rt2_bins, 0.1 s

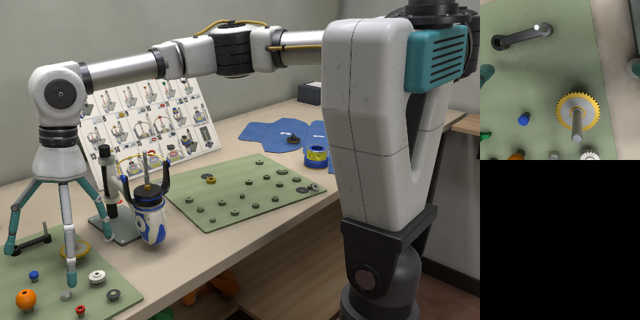R 461 303 31, -4 14 -99, -74 -67 -7, 175, tips 0 -96 200, 88 53 197, -83 48 200. Camera -204 550 486, 63 -67 -39, -73 -69 1

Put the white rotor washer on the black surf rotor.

0 130 130 128 128 128 128 3 128 128 128 128 128 128 128 128 128
